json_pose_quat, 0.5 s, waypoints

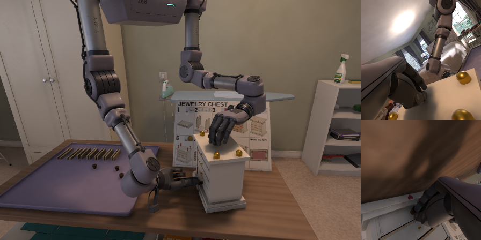R 306 -53 873, 55 84 -2, -65 41 -64, 1, tips 15 37 124, 21 52 124, 5 56 125, -11 40 66, -27 38 59. L 346 0 1029, -3 -58 -81, 5 81 -58, 1, tips 15 -40 123, 21 -56 125, 5 -56 125, -12 -56 122, -30 -58 110. Base. Camera 716 -490 1329, -69 63 -35, 68 73 -2
{"right": {"position": [0.306, -0.053, 0.873], "rotation": [0.694, -0.533, 0.473, 0.104], "gripper": 0.001, "thumb": [0.015, 0.037, 0.124], "index": [0.021, 0.052, 0.124], "middle": [0.005, 0.056, 0.125], "ring": [-0.011, 0.040, 0.066], "little": [-0.027, 0.038, 0.059]}, "left": {"position": [0.346, 0.000, 1.029], "rotation": [0.008, -0.029, -0.952, 0.306], "gripper": 0.001, "thumb": [0.015, -0.040, 0.123], "index": [0.021, -0.056, 0.125], "middle": [0.005, -0.056, 0.125], "ring": [-0.012, -0.056, 0.122], "little": [-0.030, -0.058, 0.110]}, "base": [0.000, 0.000, 0.000]}

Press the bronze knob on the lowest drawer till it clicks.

{"right": {"position": [0.308, -0.050, 0.874], "rotation": [0.700, -0.529, 0.468, 0.103], "gripper": 0.018, "thumb": [0.015, 0.031, 0.124], "index": [0.022, 0.070, 0.127], "middle": [0.005, 0.062, 0.125]}, "left": {"position": [0.345, 0.003, 1.037], "rotation": [0.008, -0.028, -0.953, 0.301], "gripper": 0.041, "thumb": [0.011, -0.005, 0.126], "index": [0.021, -0.060, 0.125], "middle": [0.005, -0.060, 0.125], "ring": [-0.012, -0.061, 0.122], "little": [-0.031, -0.062, 0.110]}}
